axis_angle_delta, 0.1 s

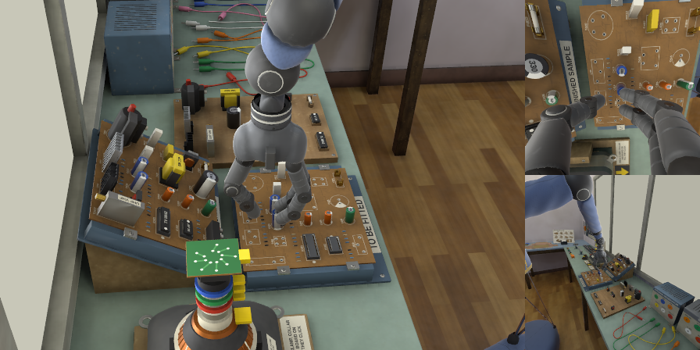R 727 135 848, -1 0 -100, -99 -16 1, 23, tips 0 -24 177, 15 21 177, -15 23 178. Base. Camera 623 946 1591, 11 -76 -64, -99 -16 3

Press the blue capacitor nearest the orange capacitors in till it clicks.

position: -0.2 -0.1 -1.1; rotation: 0.70 -0.70 0.14 0.3; gripper: 2.4; thumb: 0.0 0.0 0.0; index: 0.0 0.1 0.2; middle: 0.0 0.0 0.0
base: 0.0 0.0 0.0
